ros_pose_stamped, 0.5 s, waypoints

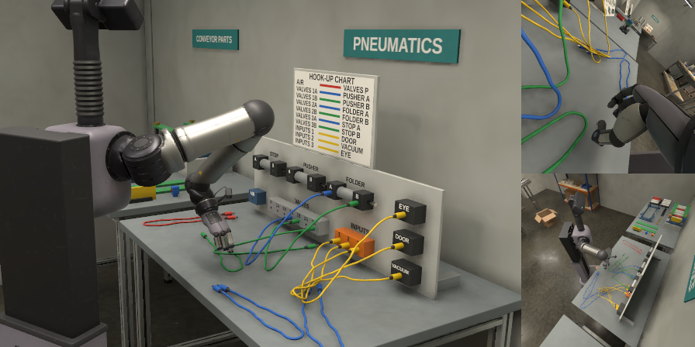R 302 -223 911, 17 -12 -98, -58 -82 0, 16, tips 14 19 91, 14 60 91, 5 37 63, -9 34 56. Base. Camera -984 -1077 1488, 84 49 -23, 51 -86 1
pose: {position: {x: 0.3023, y: -0.2231, z: 0.9108}, orientation: {x: 0.947, y: -0.302, z: 0.100, w: 0.031}}
gripper: {position: 0.0164}
thumb: {thumb_x: 0.0136, thumb_y: 0.0191, thumb_z: 0.0907}
index: {index_x: 0.0140, index_y: 0.0596, index_z: 0.0914}
middle: {middle_x: 0.0051, middle_y: 0.0366, middle_z: 0.0625}
ring: {ring_x: -0.0085, ring_y: 0.0338, ring_z: 0.0556}
base: {forward: 0.0000, left: 0.0000, turn_left: 0.000}

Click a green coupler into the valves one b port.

pose: {position: {x: 0.2989, y: -0.2234, z: 0.8928}, orientation: {x: 0.936, y: -0.337, z: 0.098, w: 0.035}}
gripper: {position: 0.0162}
thumb: {thumb_x: 0.0136, thumb_y: 0.0191, thumb_z: 0.0908}
index: {index_x: 0.0140, index_y: 0.0597, index_z: 0.0915}
middle: {middle_x: 0.0051, middle_y: 0.0367, middle_z: 0.0630}
ring: {ring_x: -0.0085, ring_y: 0.0333, ring_z: 0.0553}
base: {forward: 0.0001, left: 0.0002, turn_left: 0.000}
